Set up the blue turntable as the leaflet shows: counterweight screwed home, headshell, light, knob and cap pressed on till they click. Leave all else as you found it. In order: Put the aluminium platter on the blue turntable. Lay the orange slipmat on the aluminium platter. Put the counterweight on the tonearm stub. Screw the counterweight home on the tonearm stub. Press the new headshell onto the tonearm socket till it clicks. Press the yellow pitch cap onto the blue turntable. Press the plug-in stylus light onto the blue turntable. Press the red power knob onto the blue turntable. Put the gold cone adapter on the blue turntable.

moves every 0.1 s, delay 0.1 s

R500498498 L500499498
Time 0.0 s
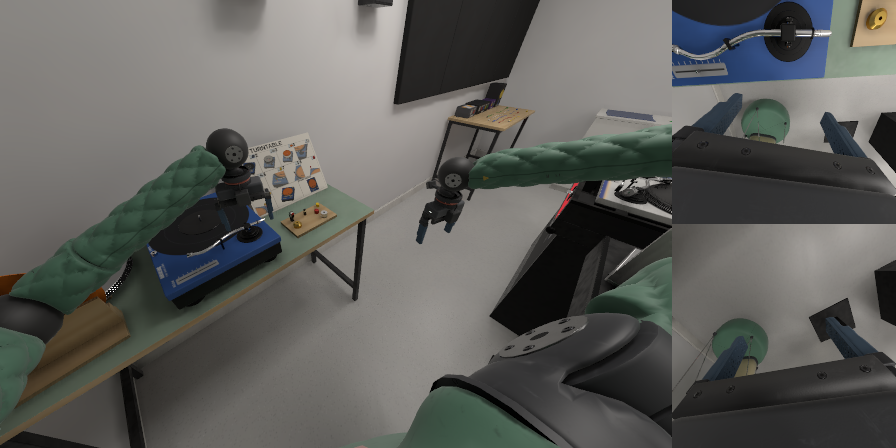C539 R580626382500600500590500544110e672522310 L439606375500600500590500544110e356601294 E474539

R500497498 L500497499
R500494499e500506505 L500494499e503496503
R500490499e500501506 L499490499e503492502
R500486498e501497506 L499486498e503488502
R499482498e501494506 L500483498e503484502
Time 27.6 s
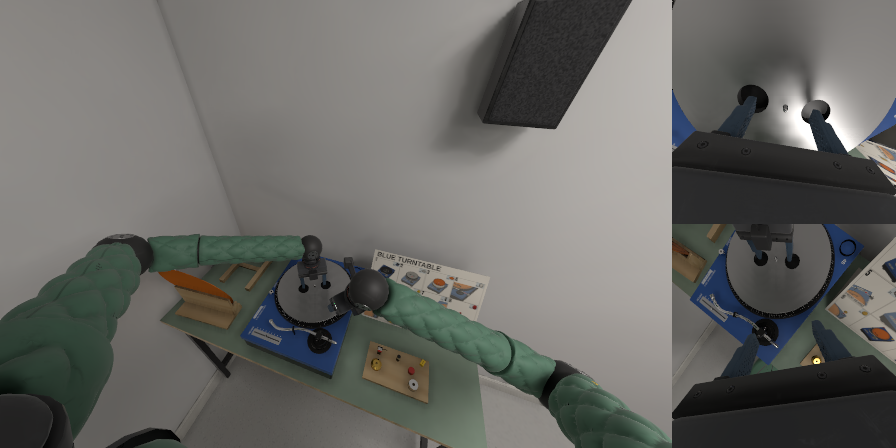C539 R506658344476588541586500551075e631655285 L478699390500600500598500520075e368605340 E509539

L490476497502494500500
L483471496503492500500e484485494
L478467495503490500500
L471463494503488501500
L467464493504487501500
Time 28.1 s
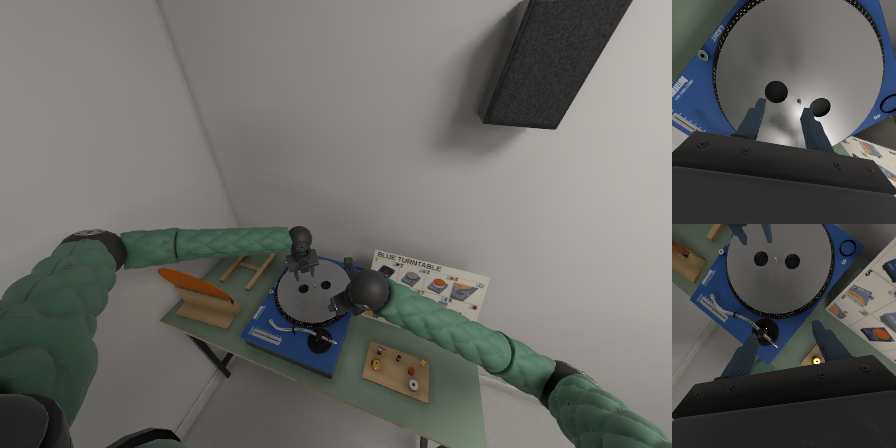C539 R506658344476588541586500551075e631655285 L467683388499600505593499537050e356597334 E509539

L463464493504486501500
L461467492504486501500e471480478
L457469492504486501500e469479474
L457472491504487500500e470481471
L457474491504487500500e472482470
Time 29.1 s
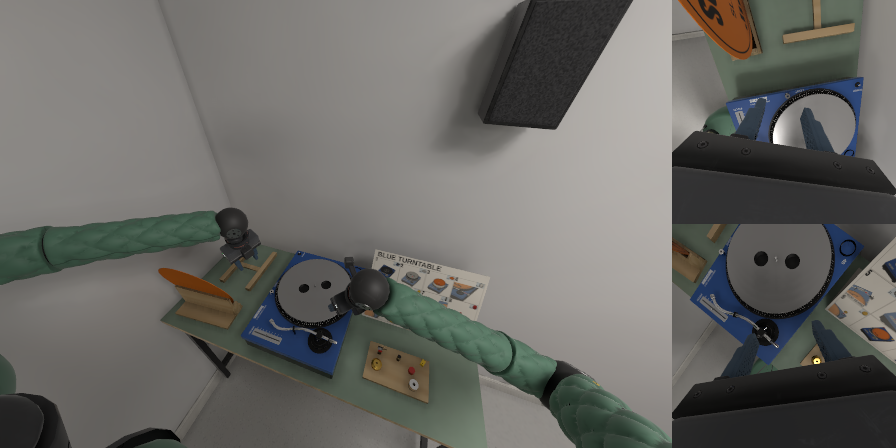C539 R507658344476588541586500551075e632655285 L418655380491598519562490578050e323575297 E509539

L452484490504487501500
L450485490504486501500
L450487490504486500500
L450490490504487500500
L453493490504488501500
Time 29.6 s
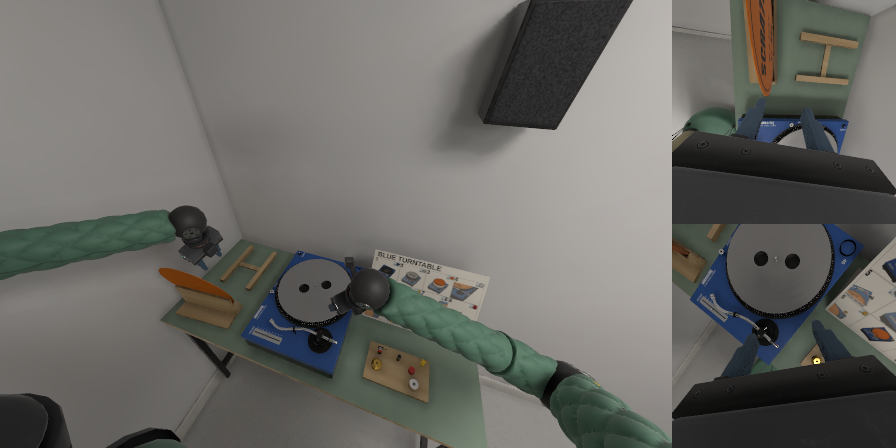C539 R507658344476588541586500551075e632655285 L391648375485596524541484590050e313564274 E509539

L457495491504488501500
L467497492503491501500
L473499494502493501500
L482500496502495500500
L489500497501497500500
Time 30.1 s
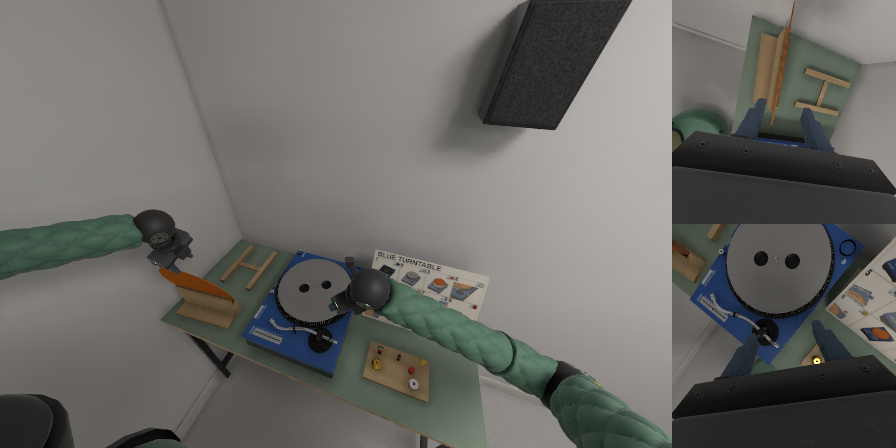C539 R507658345476588541586500551075e632655286 L373647372481595526526479594050e310558262 E509539

L495499497
L499498498500499500500
hold
hold
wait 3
L502503499
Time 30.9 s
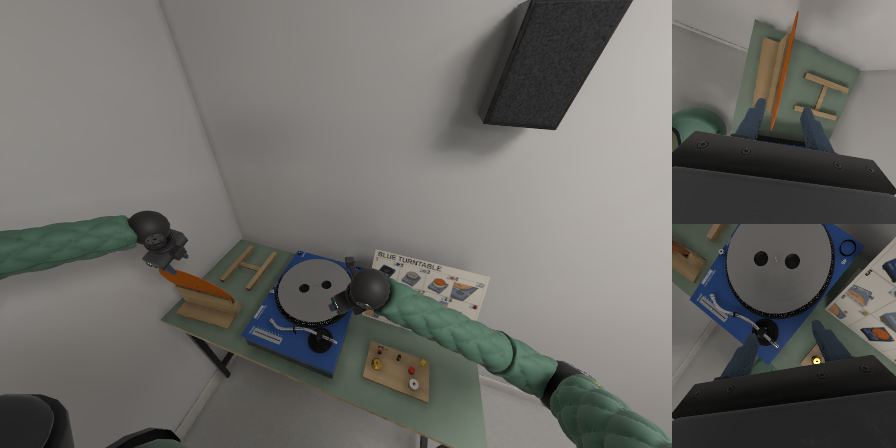C539 R507658345476588541586500551075e632655285 L371648372480595526524479595050e310557260 E509539

L502508500
L502515501500501501500
L501521502
L499523504501501500500
L498522504
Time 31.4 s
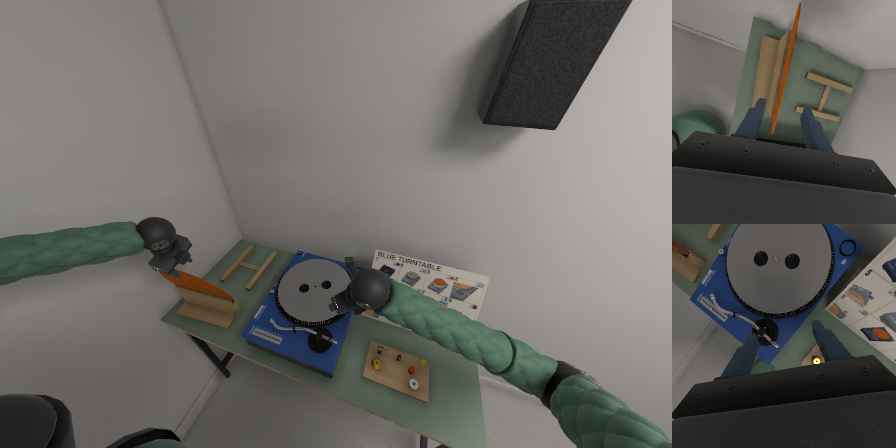C539 R507658345476588541586500551075e632655285 L371656373480594526525480595050e311560265 E509539

L498516503
L499509501
L500503499
hold
hold
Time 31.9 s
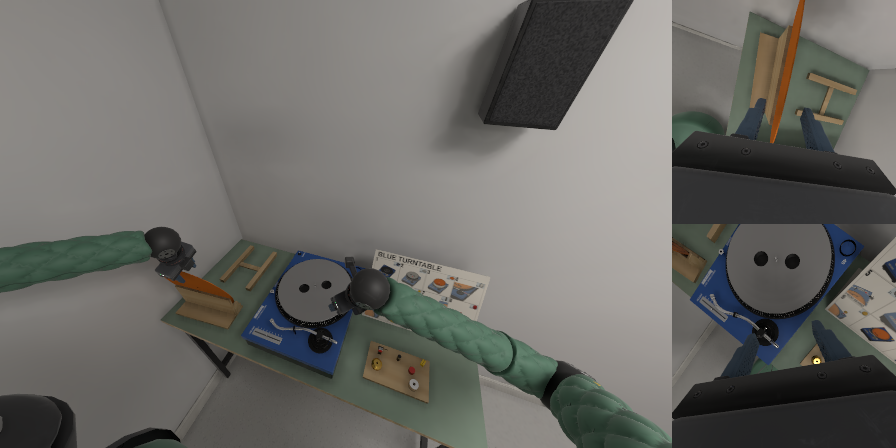C539 R507658344476588541586500551075e632654285 L370663374480594526525479594050e311562266 E509539

L501498499500500500460
L501498499500500500460
L501498499500500500460
L501498499500500500476
hold
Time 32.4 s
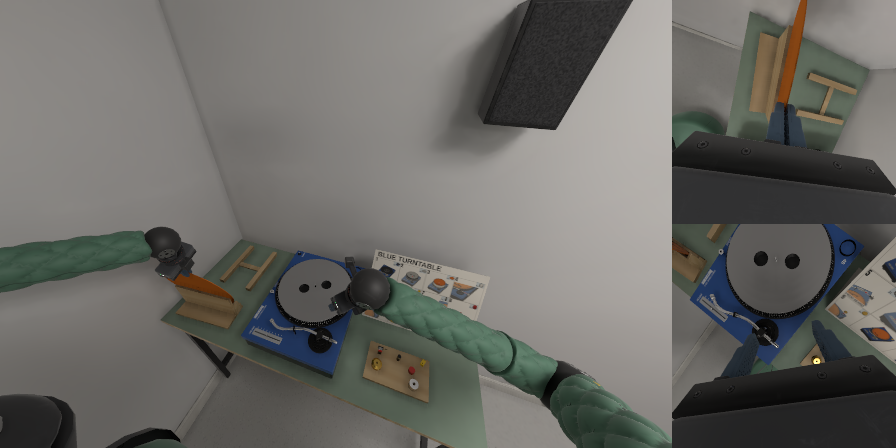C539 R507658345476588541586500551075e632655285 L370663374480594526525479594001e311562267 E509539

hold
hold
hold
L501491499
L501483499
L501477499
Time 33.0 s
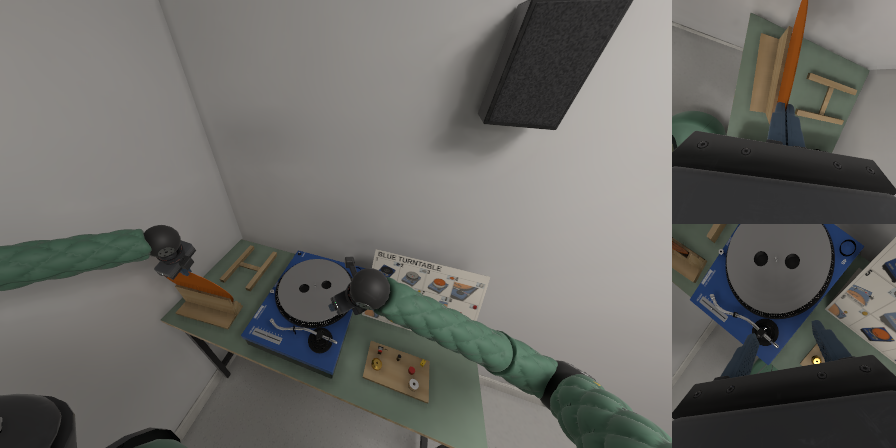C539 R507658344476588541586500551075e632654285 L370660374480595526525480595000e311561266 E509539

L501473500
L502473500501501499500
L504476500501503498500
L506478502501505497500
L508479503502506495500
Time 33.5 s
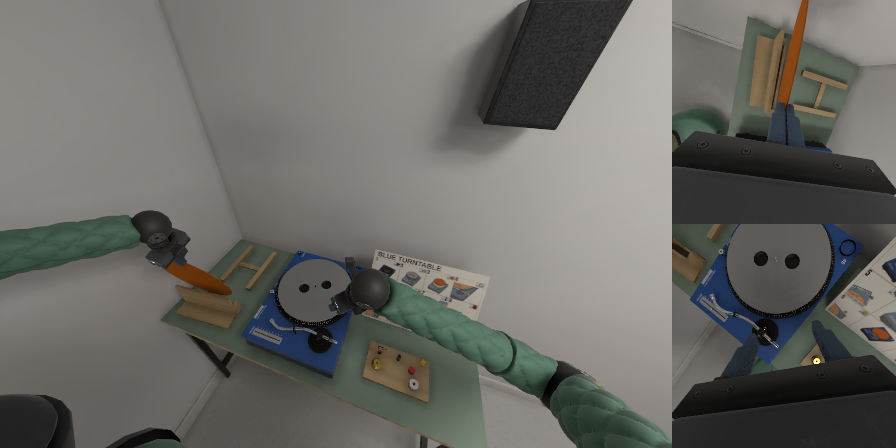C539 R507658345476588541586500551075e632655285 L372647375484595527529478593000e310558262 E509539

L513477505503508492500
L517474506503511490500e499501496
L522472508503513489500
L526473510503513489500
L531476513503514488500
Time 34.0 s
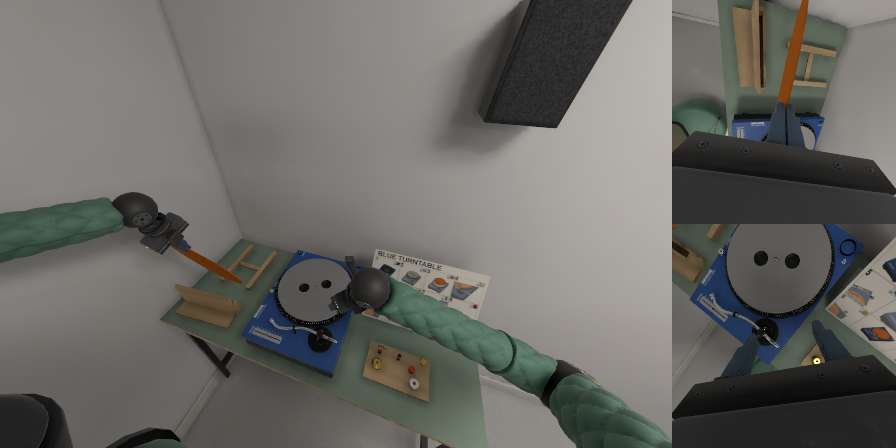C539 R507657345476588541586500551075e632654286 L382633380508594533542467584000e310555258 E509539

L534482515503514488500
L536487515504514488500
L537492515504514488500
L537497514503514488500
L537502514503514488500e506511528
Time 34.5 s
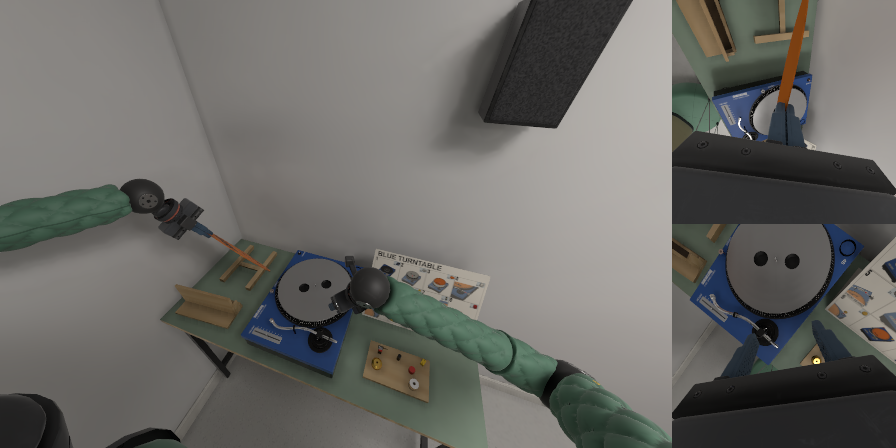C539 R507657345476588541586500551075e632654286 L401628389538587532554451569000e311559267 E509539

L536506514504514487500e507511530
L536509513504514487500e508512531
L535513512503513488500
L532515512503513489500
L531519510504514488500
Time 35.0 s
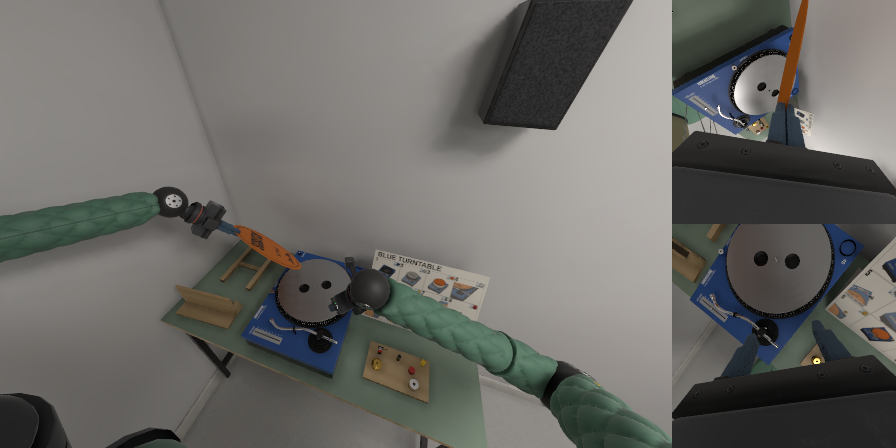C539 R507658344476588541586500551075e632655285 L420636397564573523556435551000e316567281 E509539

L530520509504514488500
L528521508503514488500
L526522508503514488500
L524525507504514488500
L523527506504514488500
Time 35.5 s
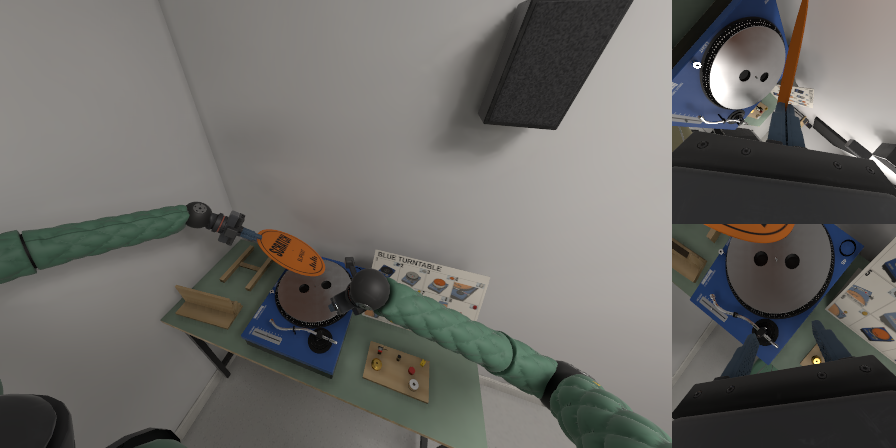C539 R507658344476588541586500551075e632655285 L435651403585553505549418530000e323580296 E509539

L521527505504513488500e524536530
L520528504503514488500e527537530
L517527504504514488500e529541527
L516530503504513488500e532550522
L515532501503513488500e537559519
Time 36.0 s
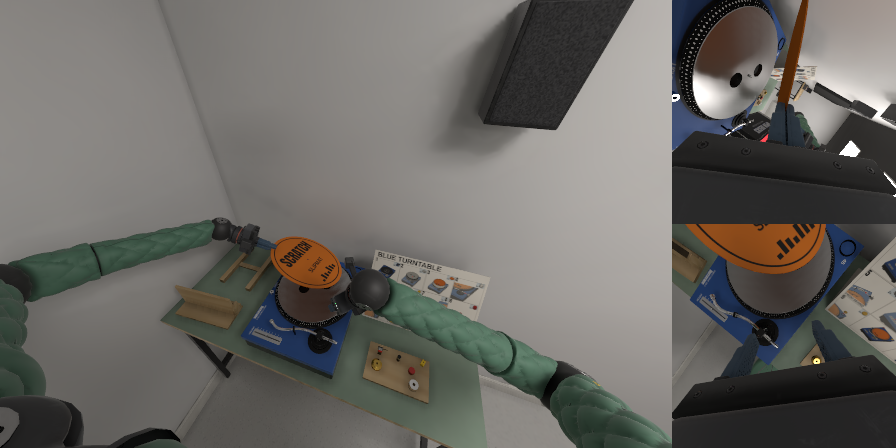C539 R507658344476588541586500551075e632655285 L444666405593533486535407514000e336601308 E509539

L513531501503514489500e541560516
L511531500504514489500e546559516
L509532499503513488500e549555515
L508531499503512489500e549544519
L507528499503512491500
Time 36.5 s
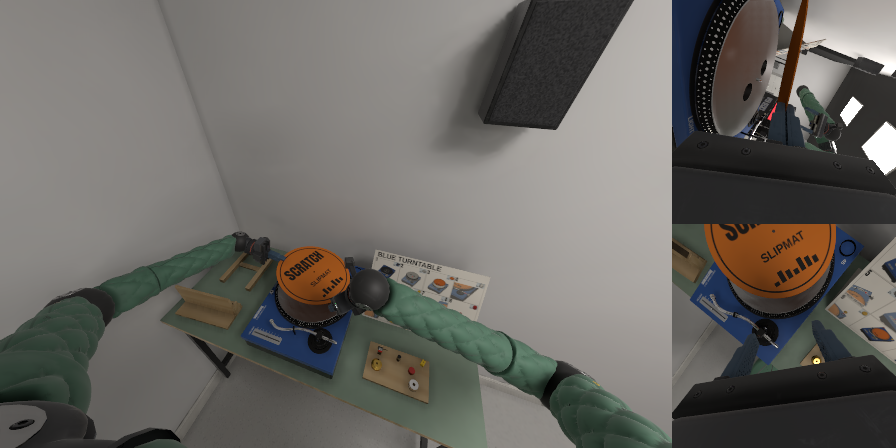C539 R507658344476588541586500551075e632655285 L449684406592514463515401502000e358629315 E509539

L505521499502510493500
L504516498502507494500
L502509498502505496500
L501505498501503498500
L502502499500501499500
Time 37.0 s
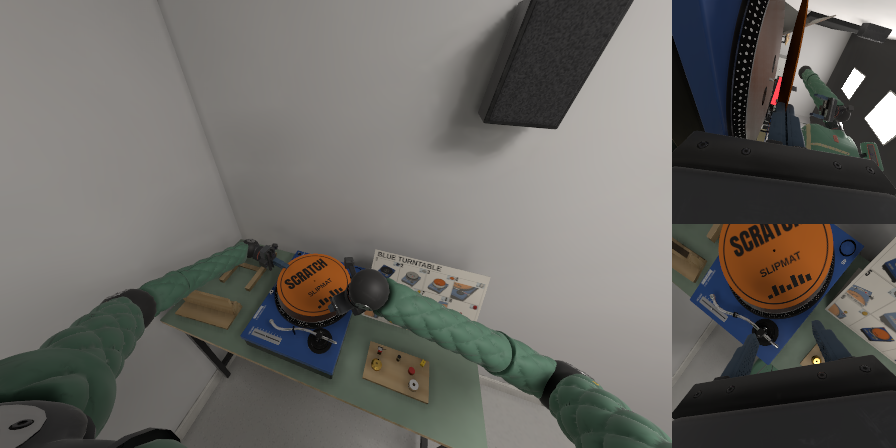C539 R507658344476588541586500551075e631655285 L450693406588506452505400497000e370636320 E509539

hold
L501498499
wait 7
L500498498
hold
hold
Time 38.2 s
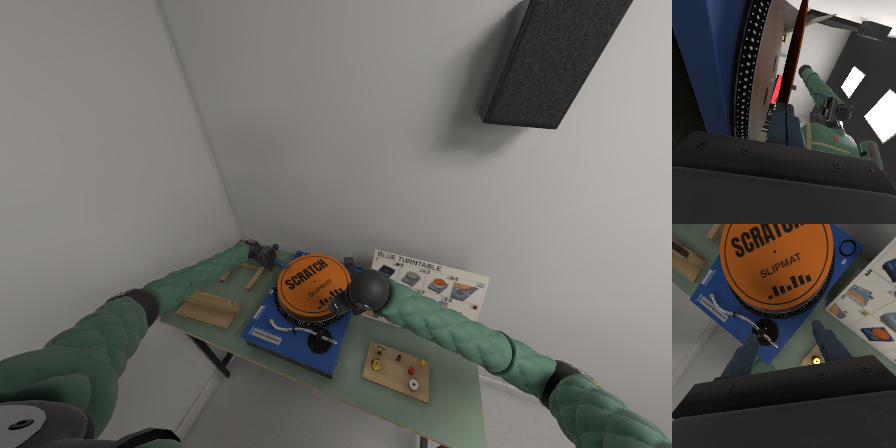C539 R507658344476588541586500551075e631655285 L450694406588506452505400497000e370637321 E509539

hold
L501501499
L500503498500501499500
L500505498
L500507498
L500507498
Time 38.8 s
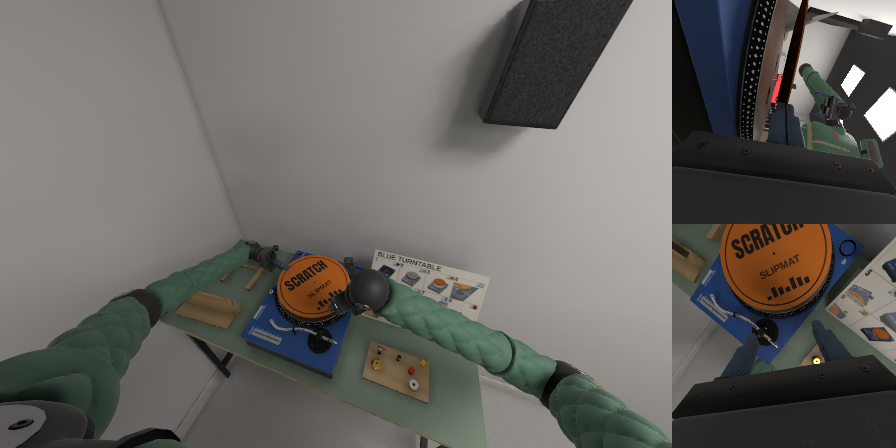C539 R507658344476588541586500551075e631655285 L450696406587505451504400498000e373638321 E509539

L500506498
L501503498
L501501498
hold
hold
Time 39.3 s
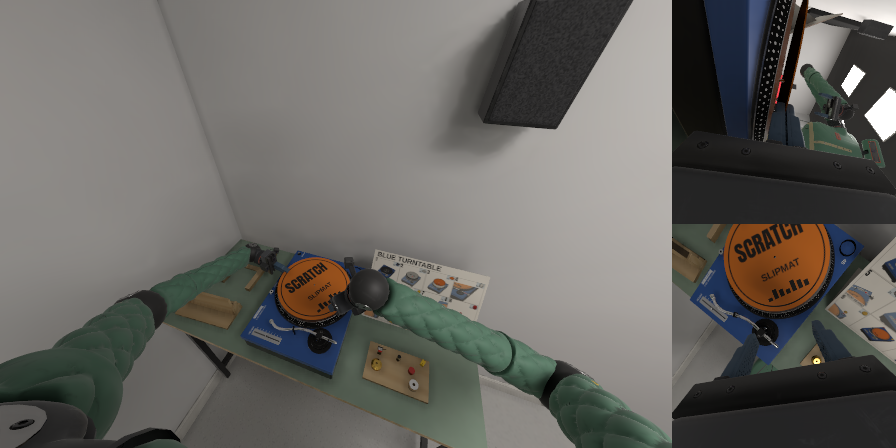C539 R507658344476588541586500551075e631655285 L450699405587504452504400498000e374639321 E509539

hold
R503498502499501500500 L501499499500500501513
R507498507499503500479
R513499512498506500500
R519499516497508501500 L500498499
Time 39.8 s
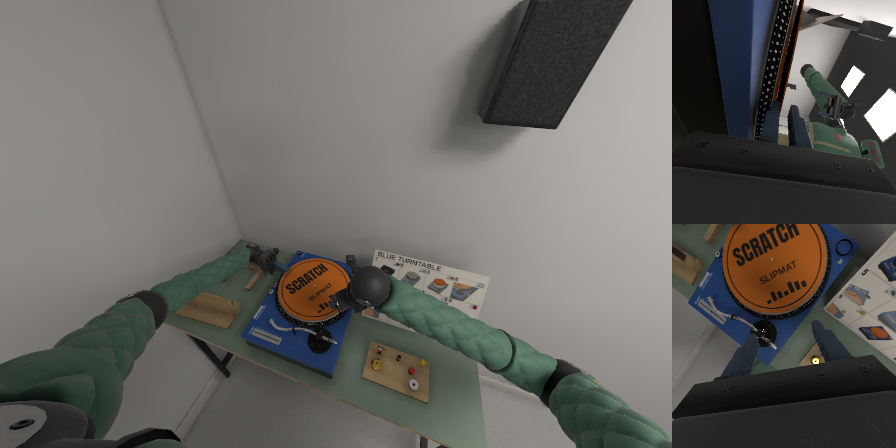C539 R509658347478589540588501547074e632654285 L450699406587504452504400498013e374639321 E509539

R526500520496511501500e506497497 L495498501
R533503521495514501500e508498494 L490497504
R541507520494516501500e513497490 L485497508
R545510515494517501500e515498486 L482497509
R548514507494518501500e517499480 L484495507
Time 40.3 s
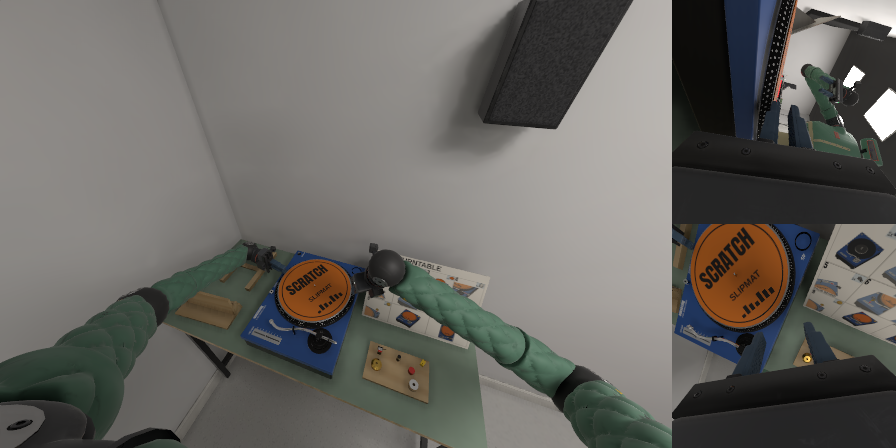C539 R528661358486593535597507521054e639652279 L443699409587505452504400498013e375638323 E509539

R547518498494518501500e518500475 L489491504
R547523489493518501500e518501470 L495486502
R544525482493517501500e517502467 L499482500
R539528476494517501500e515503465 L500479498
R535530472494518500500e513503464 L500477499
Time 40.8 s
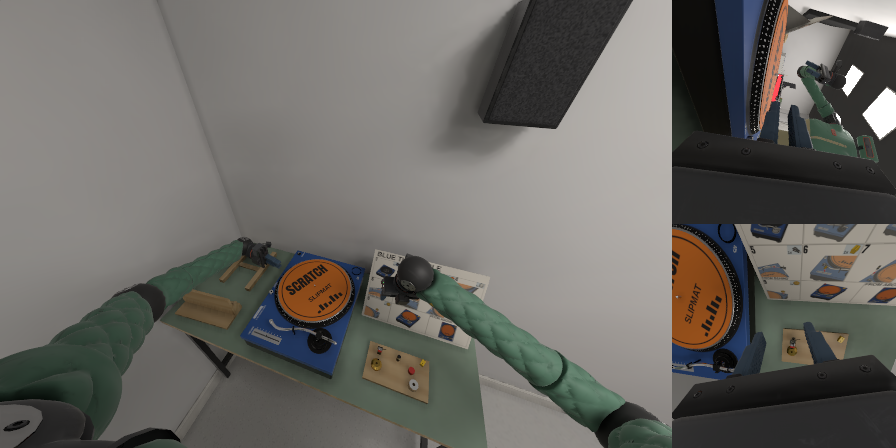C539 R552674352494596526599509487054e650653260 L439692411587505452504400498013e371635323 E509539

R530531468493518500500e510504464 L501479499
R527533465493518501500e509504463 L500481499
R522534462493518501500e507505463 L500487499
R518533460493518501500e503506464 L501491499
R512534460493517501500e500507465
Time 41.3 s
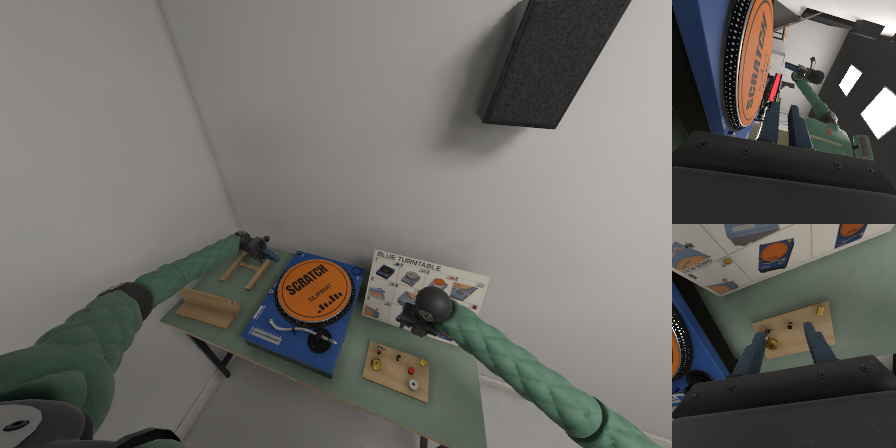C539 R566693333500599514588507453054e656655238 L439684411587505452504400498013e367632323 E509539

R509535458493517501500e498507466
R505532461494516501500e496507470
R503529464495515500500e494508473 L501498499
R501524470496513500500
R500518477496509501500
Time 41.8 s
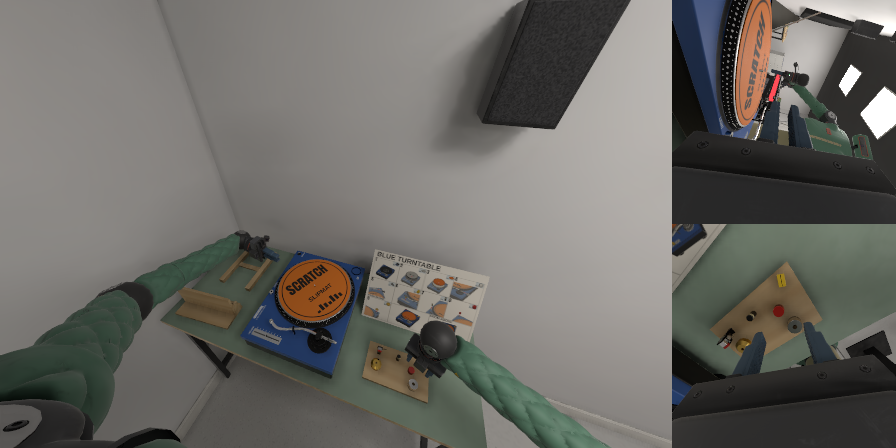C539 R568710314501600503570502429054e654658220 L439684412587505452504400498013e367632323 E509539

R500512484497506501500
R500507490499504500500
R500503494499502500500
hold
hold
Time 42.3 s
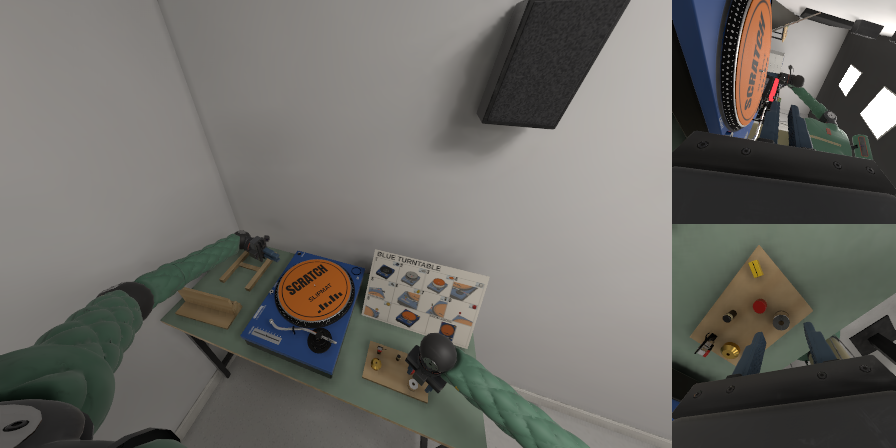C539 R568714309500600500565500424054e654658217 L439684412587505452504400498013e367632323 E509539

hold
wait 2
R500503500
R499508500501500500500
R498515500
R498522500e490509500
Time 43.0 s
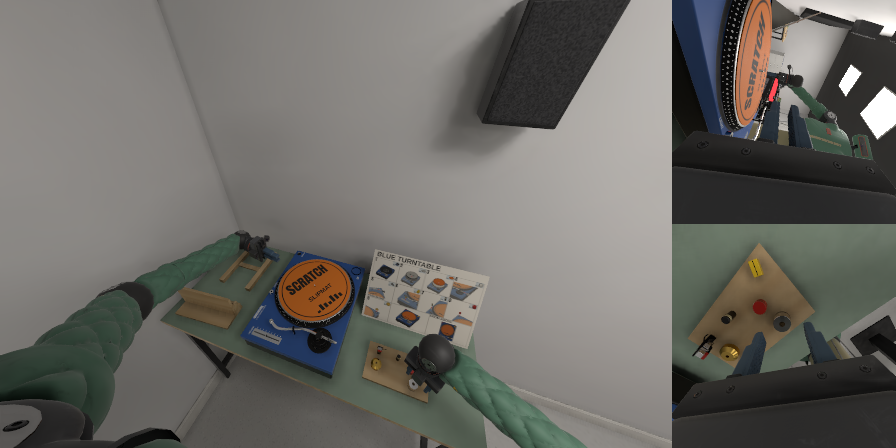C539 R567718309500600500565500424054e653659216 L439684412587505452504400498013e367632323 E509539

R499524500e490509500
R499522500e492507501
R499517499
R500510499
R501504499
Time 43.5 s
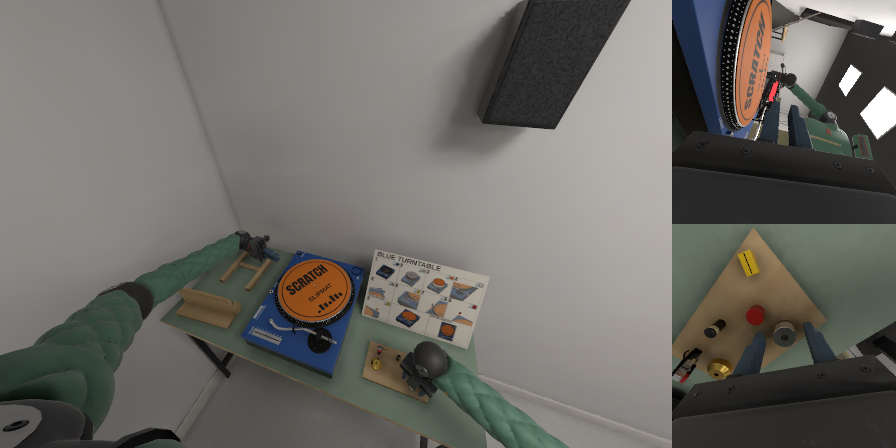C539 R566729310500600500565500424054e650662215 L439684412587505452504400498013e367632323 E509539

hold
hold
R501498499500500500460
R501499499500500500460
R501499499500500500460
R500499499500500500460
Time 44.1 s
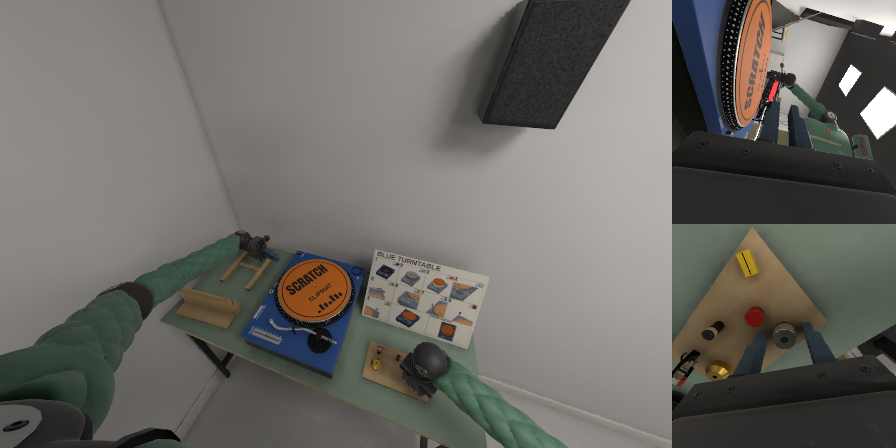C539 R566729310500600500565500424031e650662215 L439684412587505452504400498013e367632323 E509539

R500499499500500500490
R501499499500500500490
R501499499501500500490
hold
hold
